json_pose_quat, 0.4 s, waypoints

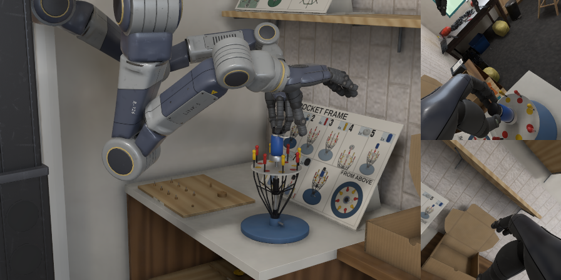R 381 -360 377, 57 -10 -82, 81 -14 57, 96, tips 15 -12 123, 21 106 124, 4 106 125, -13 107 122, -28 104 102. L 533 -84 273, 0 1 -100, 31 95 1, 19, tips 15 -30 124, 23 -65 125, 6 -63 125, -10 -42 56, -22 -42 51. Base. Camera -487 -1110 597, 60 76 -24, 78 -62 0
{"right": {"position": [0.381, -0.360, 0.377], "rotation": [0.230, 0.728, 0.616, 0.195], "gripper": 0.096, "thumb": [0.015, -0.012, 0.123], "index": [0.021, 0.106, 0.124], "middle": [0.004, 0.106, 0.125], "ring": [-0.013, 0.107, 0.122], "little": [-0.028, 0.104, 0.102]}, "left": {"position": [0.533, -0.084, 0.273], "rotation": [0.003, -0.159, -0.987, -0.004], "gripper": 0.019, "thumb": [0.015, -0.030, 0.124], "index": [0.023, -0.065, 0.125], "middle": [0.006, -0.063, 0.125], "ring": [-0.010, -0.042, 0.056], "little": [-0.022, -0.042, 0.051]}, "base": [0.000, 0.000, 0.000]}

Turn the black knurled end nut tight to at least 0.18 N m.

{"right": {"position": [0.380, -0.360, 0.377], "rotation": [0.226, 0.729, 0.616, 0.196]}, "left": {"position": [0.532, -0.085, 0.275], "rotation": [0.001, -0.046, -0.999, -0.004], "gripper": 0.027, "thumb": [0.015, -0.026, 0.124], "index": [0.023, -0.068, 0.125], "middle": [0.006, -0.068, 0.125], "ring": [-0.010, -0.041, 0.057], "little": [-0.021, -0.041, 0.051]}}
